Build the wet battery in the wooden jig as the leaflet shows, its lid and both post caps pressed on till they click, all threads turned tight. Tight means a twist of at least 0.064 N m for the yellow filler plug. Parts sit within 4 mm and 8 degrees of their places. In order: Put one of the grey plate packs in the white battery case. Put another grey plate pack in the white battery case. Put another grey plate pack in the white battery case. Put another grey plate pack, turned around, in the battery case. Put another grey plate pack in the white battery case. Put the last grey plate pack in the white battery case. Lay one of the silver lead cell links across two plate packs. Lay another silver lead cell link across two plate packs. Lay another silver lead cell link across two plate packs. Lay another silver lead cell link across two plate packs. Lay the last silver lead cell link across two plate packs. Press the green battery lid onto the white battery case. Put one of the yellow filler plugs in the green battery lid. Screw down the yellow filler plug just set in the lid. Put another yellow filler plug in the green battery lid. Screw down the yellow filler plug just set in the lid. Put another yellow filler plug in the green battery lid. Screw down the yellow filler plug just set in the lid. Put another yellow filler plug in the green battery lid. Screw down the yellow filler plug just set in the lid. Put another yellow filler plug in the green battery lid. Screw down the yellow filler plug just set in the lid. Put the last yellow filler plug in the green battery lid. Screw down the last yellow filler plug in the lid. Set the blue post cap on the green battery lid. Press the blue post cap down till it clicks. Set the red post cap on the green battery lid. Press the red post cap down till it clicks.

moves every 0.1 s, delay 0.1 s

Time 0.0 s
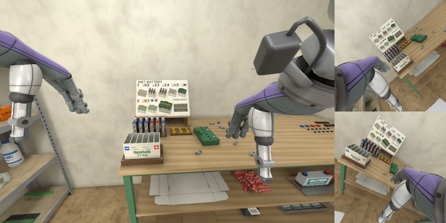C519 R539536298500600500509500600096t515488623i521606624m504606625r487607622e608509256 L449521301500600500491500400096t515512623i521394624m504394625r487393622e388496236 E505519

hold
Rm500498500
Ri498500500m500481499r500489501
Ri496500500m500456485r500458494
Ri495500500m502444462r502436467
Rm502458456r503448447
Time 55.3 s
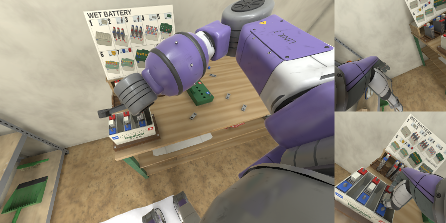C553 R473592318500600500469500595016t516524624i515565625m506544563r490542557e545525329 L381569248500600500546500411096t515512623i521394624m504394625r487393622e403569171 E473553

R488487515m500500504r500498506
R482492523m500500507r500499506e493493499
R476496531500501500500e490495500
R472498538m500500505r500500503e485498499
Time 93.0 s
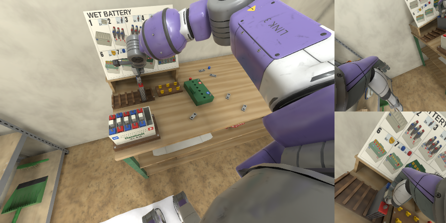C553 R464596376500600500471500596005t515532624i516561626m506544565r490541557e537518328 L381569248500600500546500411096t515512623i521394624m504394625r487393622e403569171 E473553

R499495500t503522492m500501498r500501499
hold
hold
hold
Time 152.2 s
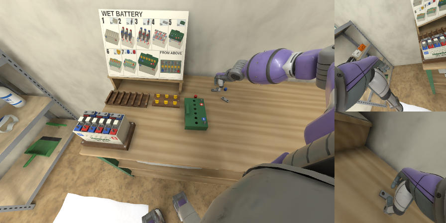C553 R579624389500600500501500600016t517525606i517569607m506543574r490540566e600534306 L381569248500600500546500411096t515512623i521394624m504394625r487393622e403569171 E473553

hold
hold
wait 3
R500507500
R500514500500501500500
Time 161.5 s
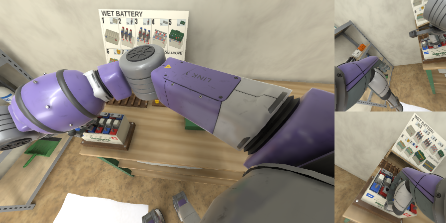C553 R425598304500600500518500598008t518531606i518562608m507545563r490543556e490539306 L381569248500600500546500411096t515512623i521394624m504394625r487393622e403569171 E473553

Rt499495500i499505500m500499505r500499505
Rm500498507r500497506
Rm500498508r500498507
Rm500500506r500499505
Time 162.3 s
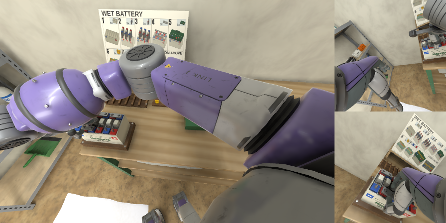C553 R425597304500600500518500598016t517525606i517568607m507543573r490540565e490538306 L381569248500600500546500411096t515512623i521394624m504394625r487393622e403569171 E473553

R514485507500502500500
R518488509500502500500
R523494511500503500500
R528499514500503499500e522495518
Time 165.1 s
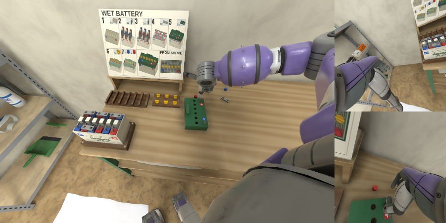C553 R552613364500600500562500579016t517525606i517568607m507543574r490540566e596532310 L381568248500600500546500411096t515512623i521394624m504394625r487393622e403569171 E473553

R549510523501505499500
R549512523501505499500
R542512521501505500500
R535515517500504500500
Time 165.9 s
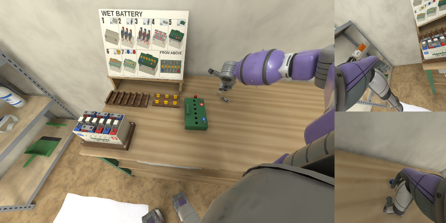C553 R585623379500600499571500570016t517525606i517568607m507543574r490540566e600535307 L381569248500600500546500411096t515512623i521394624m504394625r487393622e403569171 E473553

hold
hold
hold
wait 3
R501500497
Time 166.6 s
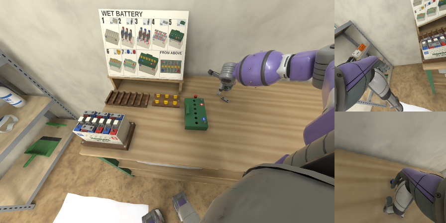C553 R585624380500600500571500570016t517525606i517568607m507543574r490540566e599535307 L381569248500600500546500411096t515512623i521394624m504394625r487393622e403569171 E473553

R502500493
R505500487500501500500
R508500481
R509500478500501500500
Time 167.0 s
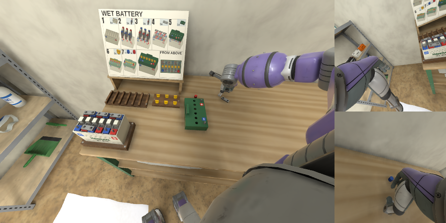C553 R586624376500600500572500570016t517525606i517568607m507543574r490540566e601535305 L381569248500600500546500411096t515512623i521394624m504394625r487393622e403569171 E473553

R508500478500502500500
R505500485
R504500492
R502500496
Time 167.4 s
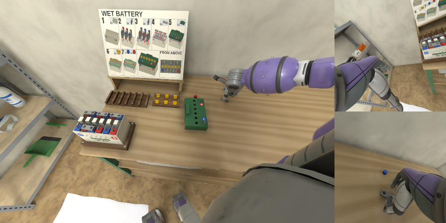C553 R589624368500600500573500569016t517525606i517568607m507543574r490540566e606534300 L381569248500600500546500411096t515512623i521394624m504394625r487393622e403569171 E473553

hold
hold
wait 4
R500507501
R500513502500501500500
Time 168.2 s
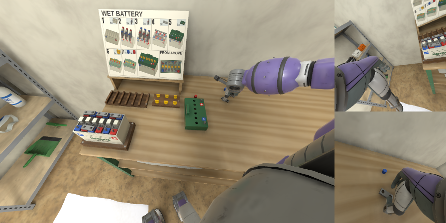C553 R589624367500600500573500569016t517525606i517568607m507543574r490540566e607534299 L381569248500600500546500411096t515512623i521394624m504394625r487393622e403569171 E473553

R501517502
R500515501
R500509500
hold
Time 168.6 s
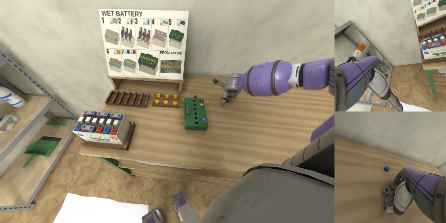C553 R589630368500600500573500568016t517525606i517568607m507543574r490540566e604536301 L381569248500600500546500411096t515512623i521394624m504394625r487393622e403569171 E473553

hold
Rt500503500i500498501
Rt500505500i500496501
Ri500495500
Ri501495500
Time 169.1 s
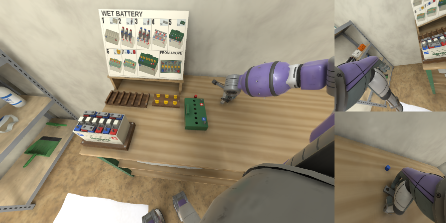C553 R589631368500600500573500568013t517527607i517566608m507543574r490540566e604536302 L381569248500600500546500411096t515512623i521394624m504394625r487393622e403569171 E473553

Rt501502500i501495500
Rt500502500i500495500
Rt500502500i499500500
R500501500t500500499i500499499m500500499
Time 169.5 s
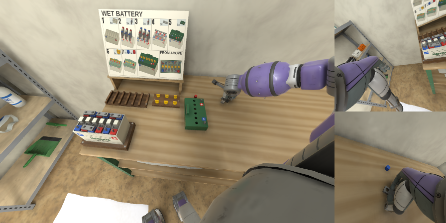C553 R589631368500600500573500568007t517531607i518561608m507543574r490540566e604536302 L381569248500600500546500411096t515512623i521394624m504394625r487393622e403569171 E473553

Rt501502498i501497498m500500497r500500498
Ri501496498r500500497
Rt501504498i501495498m500500497
Rt500503499m500500497r500500497
R500501500m500500497r500500497
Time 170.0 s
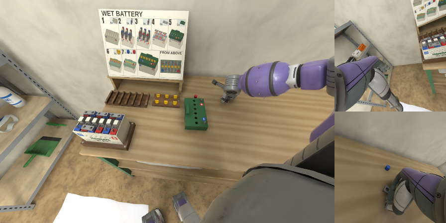C553 R589631368500600500573500568006t518532606i518561607m507544571r490540563e604536302 L381569248500600500546500411096t515512623i521394624m504394625r487393622e403569171 E473553

Rt499503499m500500497
Rm500500497r500500497
hold
Rm500500497r500501497
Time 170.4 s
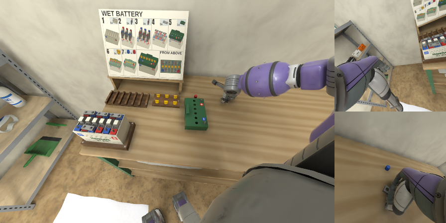C553 R589631368500600500573500568006t518532606i518561607m507544567r490540559e604536302 L381569248500600500546500411096t515512623i521394624m504394625r487393622e403569171 E473553

hold
hold
R500497500m500501498r500501499
R498492499
R491484496500499500500
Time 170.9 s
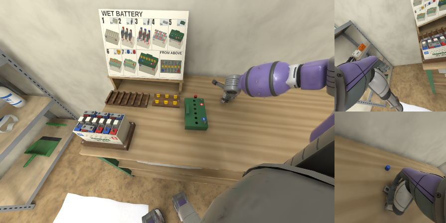C553 R589631368500600500573500568006t518532606i518561608m507544564r490541557e604536302 L381569248500600500546500411096t515512623i521394624m504394625r487393622e403569171 E473553

R482479492500497500500i501494498r500501499
R471477488500496500500
R461480483500495500500
R454483480500494500500
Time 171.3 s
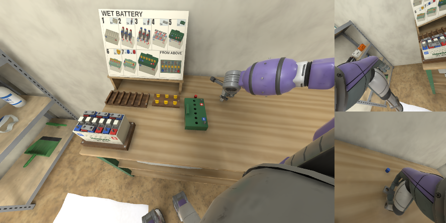C553 R582623365500600500571500570006t518532606i518561608m507545563r490543556e606534299 L381569248500600500546500411096t515512623i521394624m504394625r487393622e403569171 E473553

R451487478500493500500
R451490479499493500500
R450490478499493500500e484500518
R450489478500493500500e481499520
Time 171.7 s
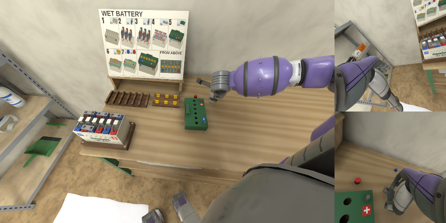C553 R562617356500600500564500577006t518532606i518561608m507545563r490543556e604534303 L381569248500600500546500411096t515512623i521394624m504394625r487393622e403569171 E473553

R451489479500493500500e478501521
R450489478499493501500e472501523
R449490478499493500500e469503524
R450489478500494500500e465504524
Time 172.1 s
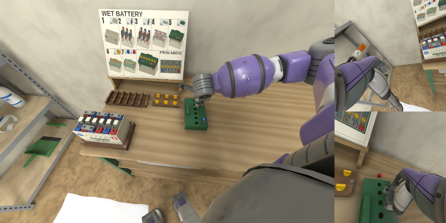C553 R540612346500600500555500583006t518532606i518561608m507545563r490543556e594534312 L381569248500600500546500411096t515512623i521394624m504394625r487393622e403569171 E473553

R450490477499493500500e461503524
R451489479500493500500e459502522
R450488478500493500500e454502520
R451489478499493500500e453502516
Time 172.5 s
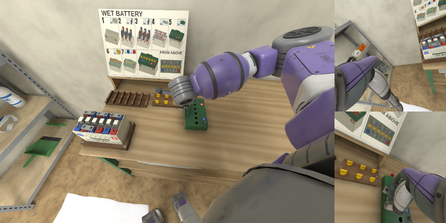C553 R519607337500600501547499588006t518532606i518561608m507545563r490543556e577536322 L381569248500600500546500411096t515512623i521394624m504394625r487393622e403569171 E473553

R450489478499493500500e450501514
R449489478500493501500e447500511
R451490478500494501500e445492507
R450489478500493500500e442482503
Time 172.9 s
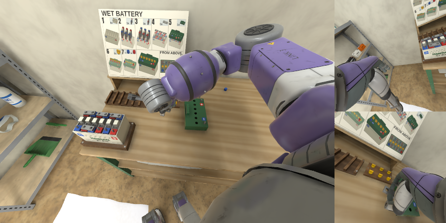C553 R497602328500600500538500593006t518532606i518561608m507545563r490543556e556536328 L381569248500600500546500411096t515512623i521394624m504394625r487393622e403569171 E473553

R450488478500493500500e442478499
R451489478499493500500e444477494
R451489478499493500500e448483490
R451488479500493500500e453491487
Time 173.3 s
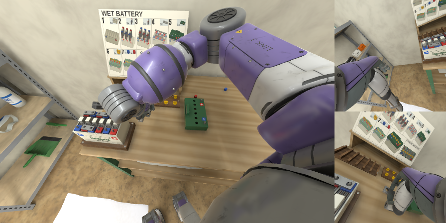C553 R476598318500600500528500596006t518532606i518561608m507545563r490543556e531528328 L381569248500600500546500411096t515512623i521394624m504394625r487393622e403569171 E473553

R452490479500494500500e457497485
R453491479500494501500e460498483
R456491480500494501500e464498482
R465495484500495501500
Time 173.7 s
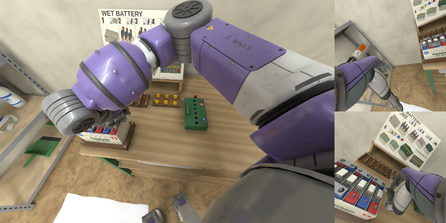C553 R455593309501600500519500598006t518532606i518561608m507545563r490543556e511525321 L381568248500600500546500411096t515512623i521394624m504394625r487393622e403569171 E473553

R472498488500496501500e480508488
R480503492500497500500e487516492
R487507494500498500500e492519495
R492509496e496518497
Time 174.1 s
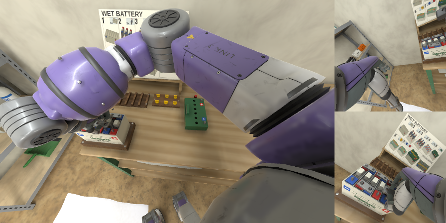C553 R442592304501600500513500599006t518532606i518561608m507545563r490543556e501529316 L381569248500600500546500411096t515512623i521394624m504394625r487393622e403569171 E473553

R496507498500499501500e499514498
R498504499
R500502500
hold
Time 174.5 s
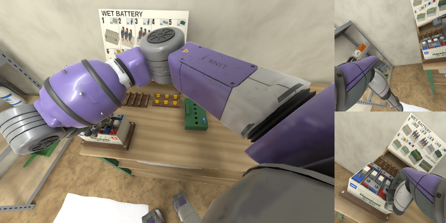C553 R439595302500600500511500599006t518532606i518561608m507545563r490543556e500534315 L381568248500600500546500411096t515512623i521394624m504394625r487393622e403569171 E473553

hold
hold
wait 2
R500500500500501500500
R500502501500502500500e499507499
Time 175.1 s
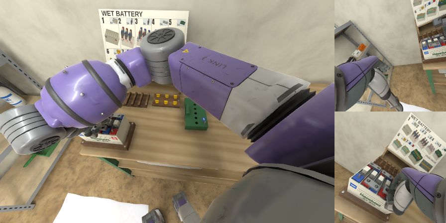C553 R440596302500600500511500599006t518532606i518561608m507545563r490543556e500534315 L381569248500600500546500411096t515512623i521394624m504394625r487393622e403569171 E473553

R500504500500503500500e500511498
R500505500500503500500e500511498
R500505500e500509498
Re500507499
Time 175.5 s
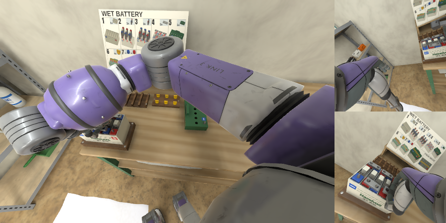C553 R439598302500600500515500599006t518532606i518561608m507545563r490543556e500538314 L381569248500600500546500411096t515512623i521394624m504394625r487393622e403569171 E473553

hold
hold
R500500500t500501499i501496498
Rt500501500i500499500
Rt500499500i500501500
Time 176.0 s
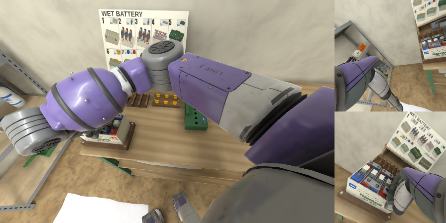C553 R440598303500600500515500599006t518532606i518561608m507545563r490543556e500540314 L381569248500600500546500411096t515512623i521394624m504394625r487393622e403569171 E473553

Rt500498500i500502500
Rt500497501i500502500
Rt500497500i500503500m500500501
Rt500496500i499505500m500499505r500498505
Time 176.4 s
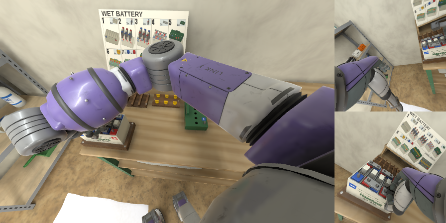C553 R440598303500600500515500599009t518530607i518563608m507545563r490543556e500540314 L381569248500600500546500411096t515512623i521394624m504394625r487393622e403569171 E473553

Ri499504499m500498507r500499505
Rm500499507r500499505
Rm500500506r500499506
R500499500
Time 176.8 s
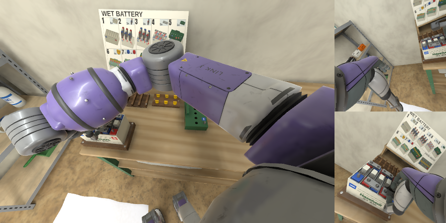C553 R440598303500600500515500599014t518526607i517567608m507543570r490541560e500540314 L381569248500600500546500411096t515512623i521394624m504394625r487393622e403569171 E473553

R500495500r500499504
R500487500
R500476500m500500501
R500468500
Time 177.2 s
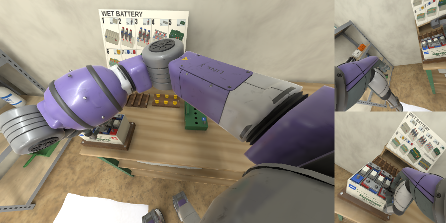C553 R439595303500600500515500599015t518526607i517567608m507543573r490540566e500539314 L381569248500600500546500411096t515512623i521394624m504394625r487393622e403569171 E473553

R500465500e499473502
R500468500e498466501
R500478500e499473500
R500488500e499485499
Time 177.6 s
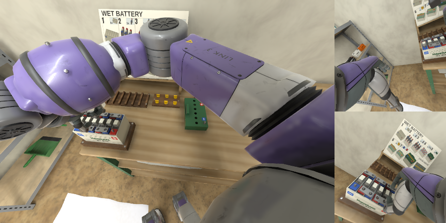C553 R440581303500600500515500599015t518526607i517567608m507543574r490540566e500528315 L381569248500600500546500411096t515512623i521394624m504394625r487393622e403569171 E473553

R500495500e500493499
hold
hold
hold
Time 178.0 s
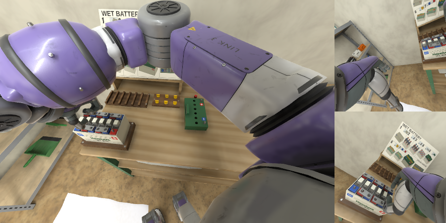C553 R439578303500600500515500599015t518526607i517567608m507543574r490540566e500524315 L381569248500600500546500411096t515512623i521394624m504394625r487393622e403569171 E473553

Ri500502501
Rt500492508i499513506m499503509r500500503
Rt500473515i499534509m498520531r499505522
Rt499452508i502549502m497558539r497538547
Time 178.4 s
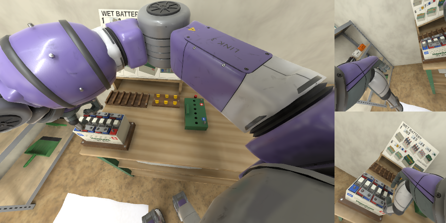C553 R440578303500600500515500599023t518522611i517575612m506544580r490540568e500524315 L381569248500600500546500411096t515512623i521394624m504394625r487393622e403569171 E473553

Rt495448493i504542496m498580524r496576540
Ri505527491m500563505r497580518
Rt497483488i503514493r501556493
Rt501495494m500513494
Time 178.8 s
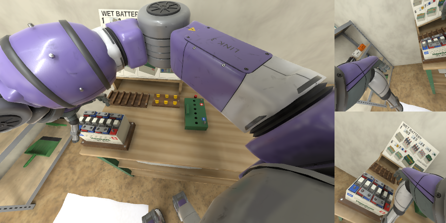C553 R439578303500600500515500599096t513467610i520624610m504622612r486616613e500524315 L381569248500600500546500411096t515512623i521394624m504394625r487393622e403569171 E473553

Rr501509494
R500499500t501505505i500497504m500498504r500496504
R501495501t500512509i500491508m500489509r500491508
R504492502500498500500t500508507i500499501m500499500r500495504
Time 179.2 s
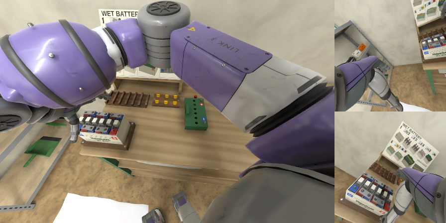C553 R440578303500600500515500599096t515466609i521628609m504628611r487627608e500524315 L381569248500600500546500411096t515512623i521394624m504394625r487393622e403569171 E473553

R511490504500495500500t500504502i500497501m500499499r500496503e512487507
R520492508500491500500t500498499i500496503m500496503r500497502e523486513
R530499513500486500500t500499500i500496504m500496504e537492520
R538506517500481500500t500501500i500497503m500496503e550498524
